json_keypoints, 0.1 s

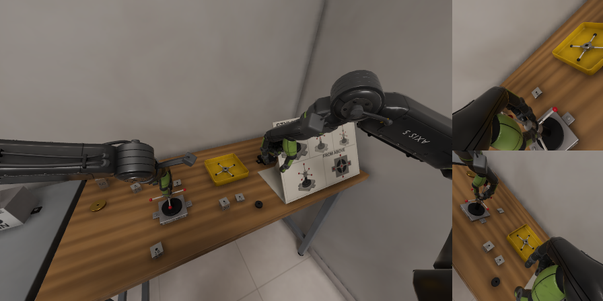R 389 -242 1079, 0 0 -100, 89 45 0, 20, tips 15 22 124, 15 72 126, 6 43 74, -10 40 66, -21 39 59. L 483 64 964, 0 1 -100, -100 1 0, 9, tips 15 -35 124, 23 -58 125, 6 -59 125, -10 -43 56, -22 -42 51. Base. Camera 107 -25 1343, 80 -22 -56, -27 -96 0
{"right": {"points": [388.8, -241.1, 1198.9, 370.9, -250.7, 1078.9, 406.8, -232.6, 1078.9], "thumb": [15.4, 22.3, 124.3], "index": [15.3, 72.1, 125.8], "middle": [6.2, 43.1, 74.0], "ring": [-9.9, 40.2, 65.9], "little": [-21.3, 39.3, 59.2]}, "left": {"points": [483.1, 63.6, 1083.7, 468.0, 64.4, 963.8, 497.1, 64.1, 963.7], "thumb": [14.7, -34.5, 123.8], "index": [23.1, -58.2, 125.3], "middle": [5.9, -59.0, 125.2], "ring": [-9.9, -43.2, 56.0], "little": [-21.9, -41.5, 51.0]}, "base": [0.0, 0.0, 0.000]}

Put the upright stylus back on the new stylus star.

{"right": {"points": [388.9, -241.3, 1198.8, 370.8, -250.9, 1078.9, 406.9, -232.7, 1078.8], "thumb": [15.3, 22.4, 124.3], "index": [15.2, 71.7, 125.8], "middle": [6.0, 43.0, 73.9], "ring": [-10.0, 40.2, 65.4], "little": [-21.1, 39.3, 59.2]}, "left": {"points": [482.5, 65.5, 1082.7, 473.3, 68.9, 962.7, 491.6, 60.8, 962.7], "thumb": [15.9, -53.3, 116.9], "index": [21.1, -46.9, 121.2], "middle": [5.7, -51.0, 122.0], "ring": [-10.3, -42.8, 55.4], "little": [-21.3, -40.9, 51.7]}, "base": [0.0, -0.1, 0.000]}
